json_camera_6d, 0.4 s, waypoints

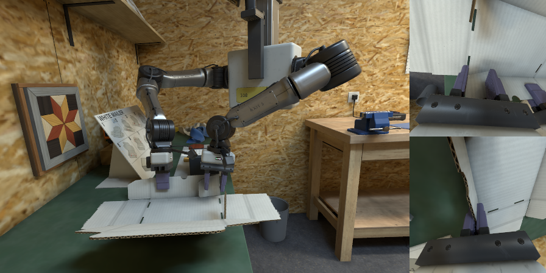R -131 154 704, 5 100 -4, -1 -4 -100, 2. L 29 146 666, -11 99 9, -99 -11 -3, 36. Base. Camera 343, -6 -97 -22
{"right": {"position": [-0.131, 0.154, 0.704], "rotation": [0.999, -0.049, -0.007, -0.009, -0.041, -0.999], "gripper": 0.002}, "left": {"position": [0.029, 0.146, 0.666], "rotation": [0.021, 0.091, -0.996, -0.993, -0.112, -0.032], "gripper": 0.036}, "base": [0.000, 0.000, 0.000]}

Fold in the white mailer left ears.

{"right": {"position": [-0.130, 0.155, 0.704], "rotation": [0.999, -0.050, -0.005, -0.007, -0.037, -0.999], "gripper": 0.000}, "left": {"position": [0.020, 0.138, 0.668], "rotation": [0.022, 0.089, -0.996, -0.993, -0.114, -0.032], "gripper": 0.036}, "base": [0.000, 0.000, 0.000]}
